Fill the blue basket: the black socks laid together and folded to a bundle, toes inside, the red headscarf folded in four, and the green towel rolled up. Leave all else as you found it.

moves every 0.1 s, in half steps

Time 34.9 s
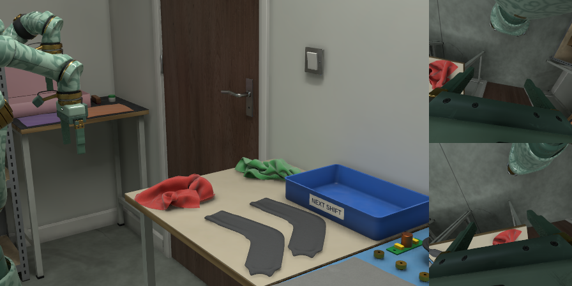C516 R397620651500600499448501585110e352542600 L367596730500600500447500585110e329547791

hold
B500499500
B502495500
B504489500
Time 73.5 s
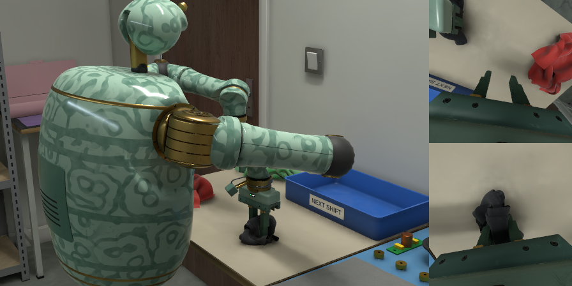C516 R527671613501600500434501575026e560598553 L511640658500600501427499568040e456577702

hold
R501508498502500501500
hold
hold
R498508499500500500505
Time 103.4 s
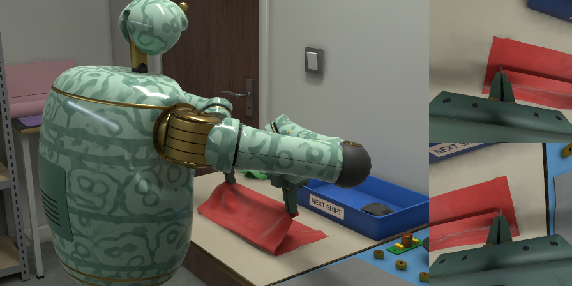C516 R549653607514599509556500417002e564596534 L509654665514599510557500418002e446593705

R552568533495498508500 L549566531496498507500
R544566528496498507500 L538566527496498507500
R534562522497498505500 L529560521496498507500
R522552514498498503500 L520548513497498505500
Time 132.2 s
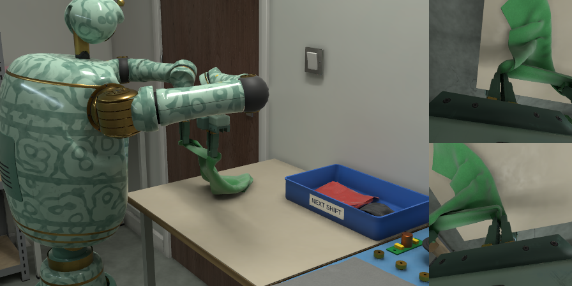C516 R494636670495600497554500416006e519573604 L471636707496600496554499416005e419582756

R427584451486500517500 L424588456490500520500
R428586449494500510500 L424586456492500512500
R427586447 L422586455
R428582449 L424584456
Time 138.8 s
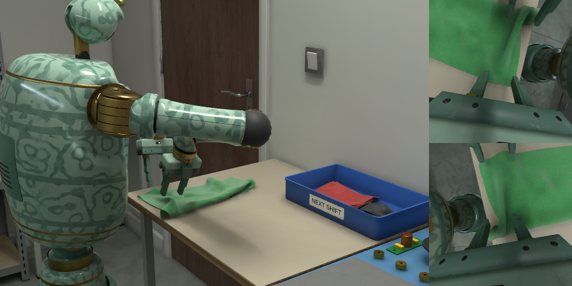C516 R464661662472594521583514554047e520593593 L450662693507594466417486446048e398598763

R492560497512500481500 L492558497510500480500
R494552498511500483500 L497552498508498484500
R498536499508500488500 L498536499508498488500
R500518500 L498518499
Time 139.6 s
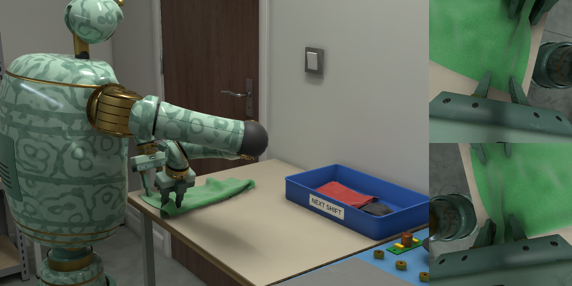C516 R464671662483594528584499554037e518599594 L449672692518594473416500446038e395604762

hold
R497506498497500501490 L500504500500500500490
R497506498497500501490 L500506500499500502490
R497506498496500502496 L500506500501500503497
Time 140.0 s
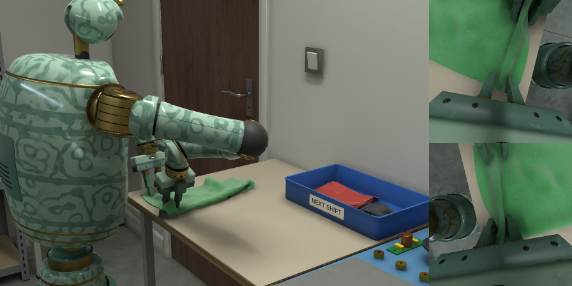C516 R464671662483594528584498554027e518599595 L449672692518594472416500446026e395604762

R498506496
L499506502500500500500
hold
R498508496499500502490 L497506501500500500490
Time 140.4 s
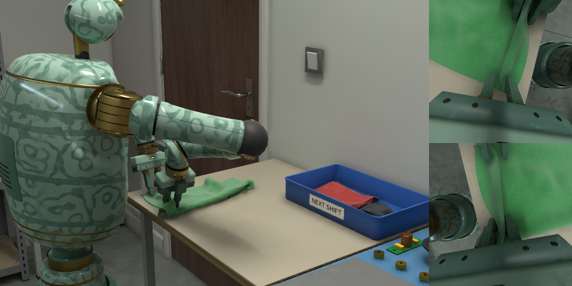C516 R464671662483595528584499555024e518599595 L449672692518594472416500446023e395604762

L498506499502500501490
R498508496498502503497 L500506500501500503496
R498508496496502502500
R498508496496500502494 L499506502500500500494
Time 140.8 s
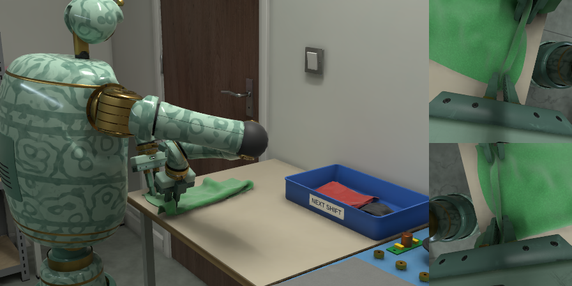C516 R464671662483594529584499554013e518600594 L449672692518595473416500446012e395604762

R498508496497500501494 L499506502500500500494
R499508497
hold
hold
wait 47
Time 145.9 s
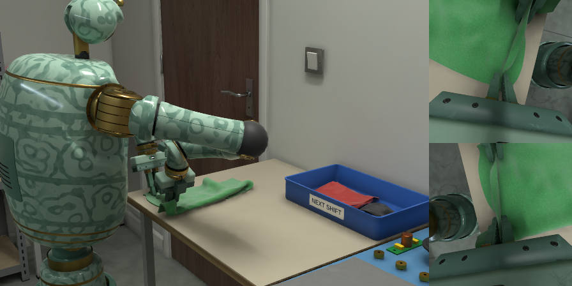C516 R464671662483594528584498554008e518600595 L449672692518594472416500446007e395604762

R511484505501500498500 L509482508502500497500
R525456513503500495500 L521454516507500493500
R540422526506500490500 L535420523509500489500
R549402531507500485500 L544400528510500485500
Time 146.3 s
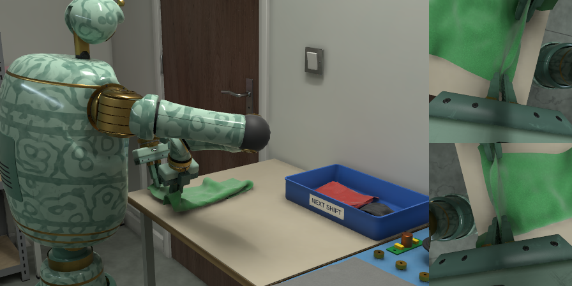C516 R468663665487594531584494554007e519594594 L453664695522594476416506446007e396599763

R557396537509500482500e509418501 L551394532511500483500
R561398539511500483500e505420496 L554398534511500483500
R566400542511500483500 L559400538511500483500
R566400542511500483500 L561400539511500483500
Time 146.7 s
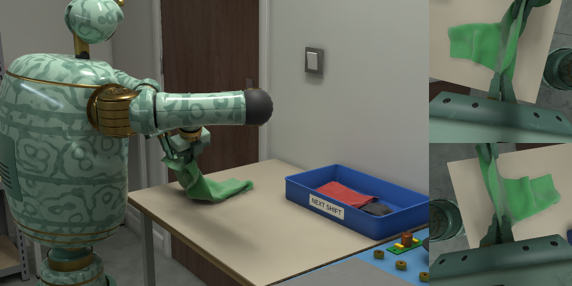C516 R481642673498593538582480553007e521577593 L465642702534592483418520447005e397587765

R569402544512500481500 L564402541511500483500
R569406544512500481500 L566406542512500481500
R571408545511500483500 L567408543512500481500
R571410548511500483500 L569408544511498483500
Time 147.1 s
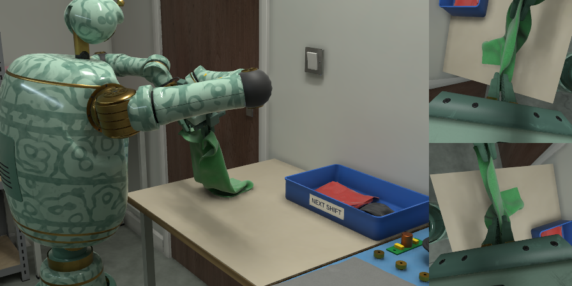C516 R495622682510589545579466551007e520566592 L478622711545589490421535449005e400577765

R575410550512500481500 L573410546511498483500
R576412548512500481500 L573412546512500481500
R576414548511500483500 L574414547512500481500
R578414549512500481500 L576414548512500481500
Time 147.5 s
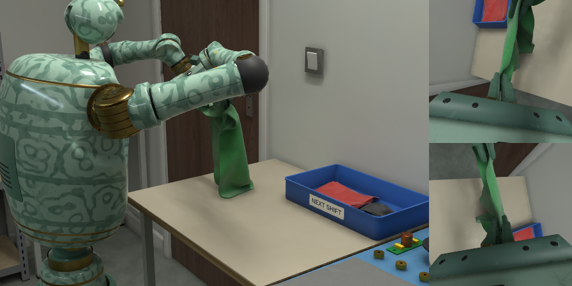C516 R511604692520583551574453548007e518559595 L493604721555583497426547452005e404570763

R579416551514500483500 L576416548512500481500
R579416551514500483500 L576416548512500481500
R579416551512502481500 L576416548512498481500
R577418551512502481500 L576418548512498481500
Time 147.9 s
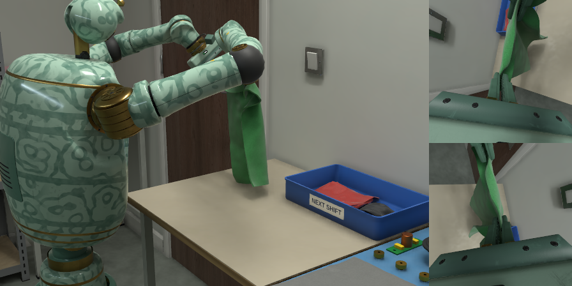C516 R528586703530576558567440544007e515554600 L509586731565576503432560456005e410563759

R570424547511500483500 L569424544511500483500
R561434539510500485500 L561432539510500485500
R546446529508500488500 L546446529509500487500
R534460521508500491500 L532460520506500490500
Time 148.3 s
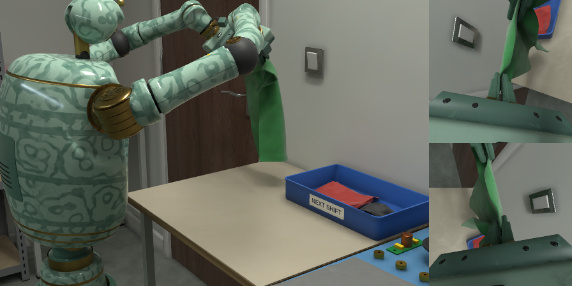C516 R540572711537569562561432540007e513551607 L522572739572569508439569461005e417559754

R517478511 L517478511
R505492503502502497500 L507492504502498497500
R500498500
hold
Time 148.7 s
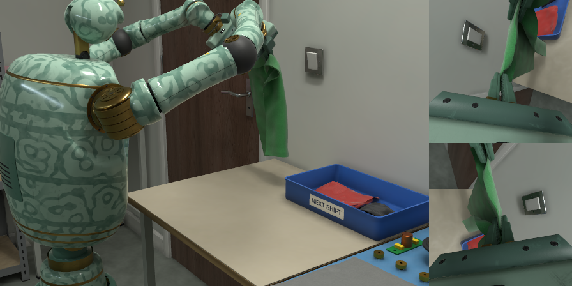C516 R543569713539567563559429538007e512550609 L524569741574567509441571462005e418558753

hold
hold
hold
R498498499
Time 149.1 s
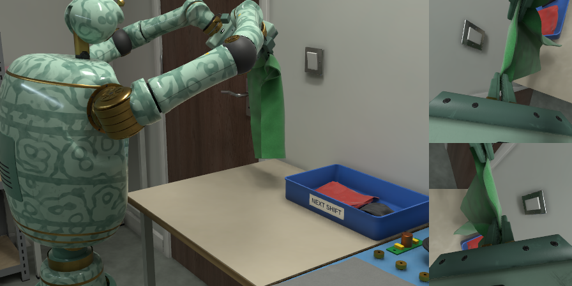C516 R543569713539567563559429538007e512550609 L524570741574567509441571462005e418558753

hold
hold
hold
hold
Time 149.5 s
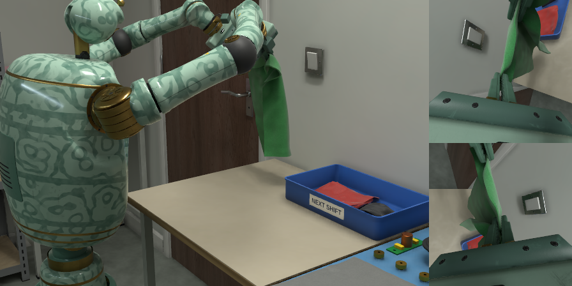C516 R543569713539567563559429538007e512550609 L524570741574567509441571462005e418558753

hold
hold
hold
hold
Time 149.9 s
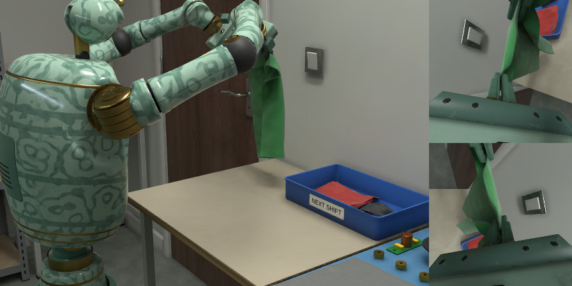C516 R543569713539567563559429538007e512550609 L524570741574567509441571462005e418558753

hold
hold
hold
hold
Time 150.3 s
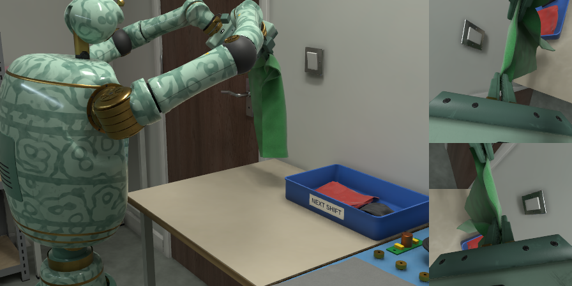C516 R543569713539567563559429538007e512550609 L524570741574567509441571462005e418558753

hold
hold
hold
hold
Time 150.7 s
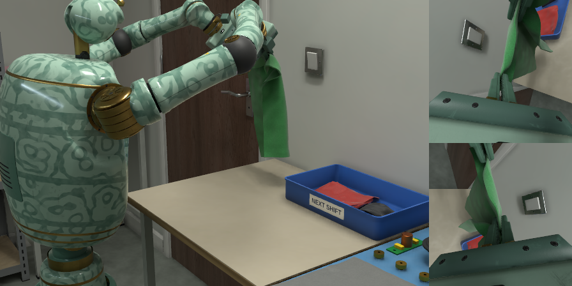C516 R543569713539567563559429538007e512550609 L524570741574567509441571462005e418558753

hold
hold
hold
hold
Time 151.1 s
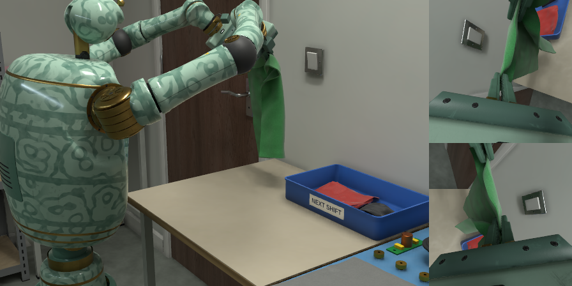C516 R543569713539567563559429538007e512550609 L524570741574567509441571462005e418558753

hold
hold
hold
hold
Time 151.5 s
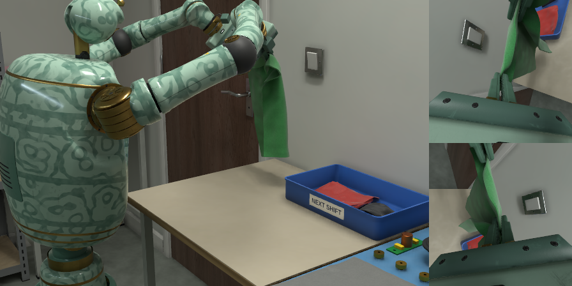C516 R543569713539567563559429538007e512550609 L524570741574567509441571462005e418558753

hold
hold
hold
hold
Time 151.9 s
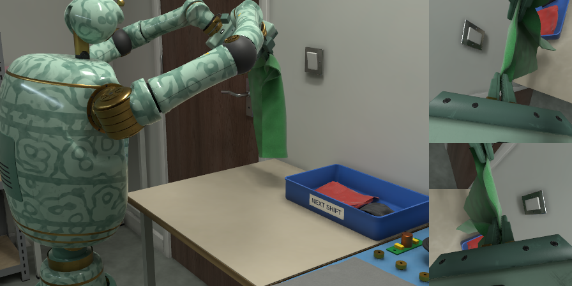C516 R543569713539567563559429538007e512550609 L524570741574567509441571462005e418558753

hold
hold
hold
hold
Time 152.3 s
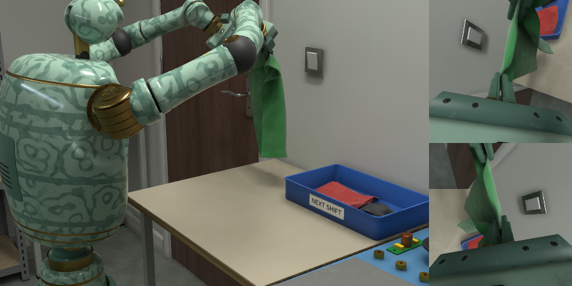C516 R543569713539567563559429538007e512550609 L524570741574567509441571462005e418558753

hold
hold
hold
hold
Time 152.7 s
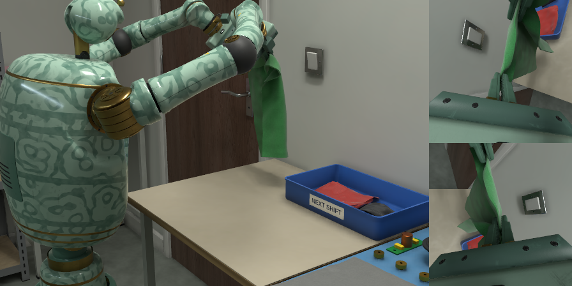C516 R543569713539567563559429538007e512550609 L524570741574567509441571462005e418558753

hold
hold
R492502495497498508500 L492500495497500508500
R485506490494498517500 L485502490493498519500
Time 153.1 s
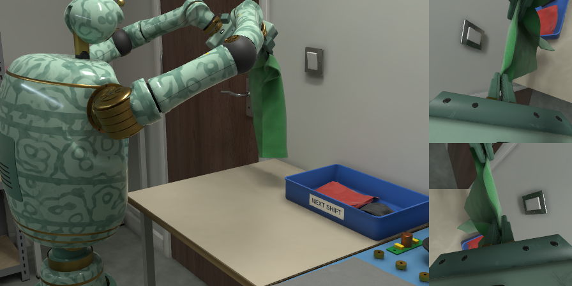C516 R542569712537568563561431539007e512550609 L524570741573568509439569461005e418557753

R478510486491496530500 L478502486491496530500
R472514484489496536500 L474502481489496536500
R470516481487496539500 L472504480487496539500
R470514481484494540500 L470504481486496541500
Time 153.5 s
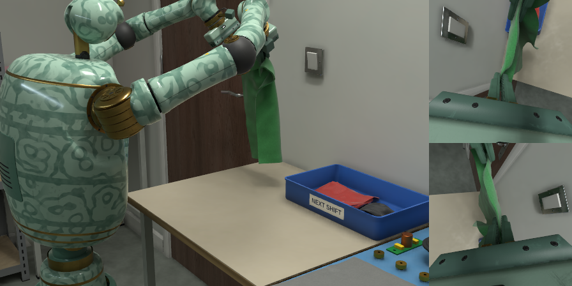C516 R537572709519579558574450545007e512551611 L519571737554584504426550454005e423551746

R470514481484494540500 L470504481486496541500
R469516482487496539500 L470504481487496539500
R470516481487496539500 L471504482487496539500
R470516481485494538500 L471504482487496539500
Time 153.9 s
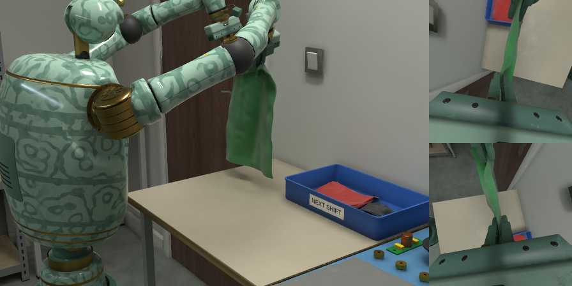C516 R531576706493586550583477551007e511552615 L513572734529596496417523448005e430545736

R473512483486496536500 L473504483488496537500
R476510485490496531500 L476506485491496532500
R481508488491496525500 L480504490493498526500
R485508490493498519500 L485502490495498518500
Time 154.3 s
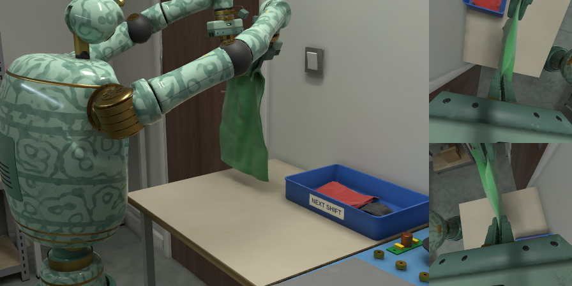C516 R527578703472586543584500555007e509554619 L509572731507599488416499445005e439544722

L491498492
L495498497500500504500
hold
hold
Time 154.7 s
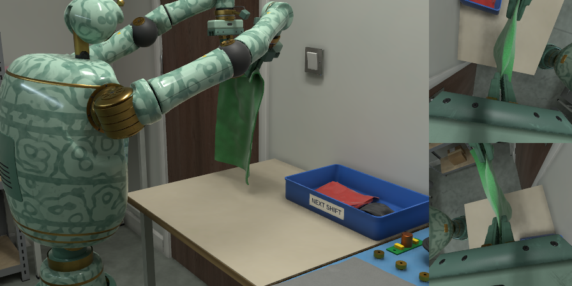C516 R526579702468586541583505555007e509554620 L508572730503599487417495445005e443546716

hold
hold
hold
hold
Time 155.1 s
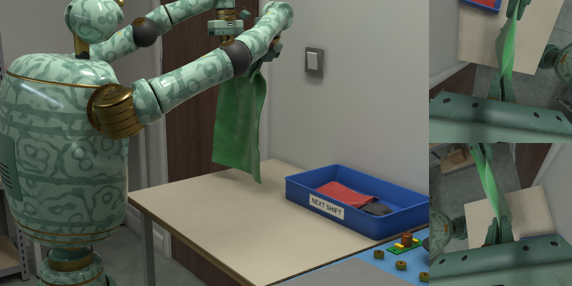C516 R526579702468586541584505555007e509554620 L508572730502599487417495445005e443546716

hold
hold
hold
hold
